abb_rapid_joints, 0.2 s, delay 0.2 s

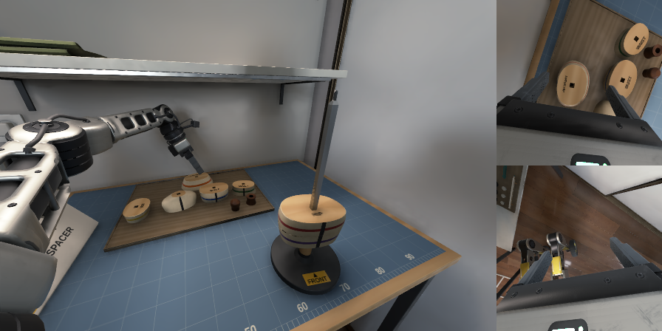R joints 150 85 -124 129 -71 107 -135, 288 -337 860, 0 0 -100, 0 -100 0, 110. L joints 115 59 -120 48 -55 79 -50, 548 497 844, 32 -28 -91, -57 -82 5, 108. Torso joints 197. Base. Head 28 24. Camera 122 43 1105, 81 43 -41, 47 -88 0
T_ROB_R: MoveAbsJ [149.5,85.4,-124.3,128.9,-70.5,106.6,-135.0], vmax, fine, tool0;
T_ROB_R: g_MoveTo 110.0;
T_ROB_L: MoveAbsJ [115.5,58.8,-120.1,48.2,-54.6,78.5,-49.6], vmax, fine, tool0;
T_ROB_L: g_MoveTo 108.0;
Set_torso [197.3];
Set_base [0.0,0.0,0.0];
Set_head [28.0,23.9];

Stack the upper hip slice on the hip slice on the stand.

T_ROB_L: MoveAbsJ [114.0,59.0,-120.0,47.7,-54.4,77.3,-50.4], vmax, fine, tool0;
Set_head [28.0,24.0];
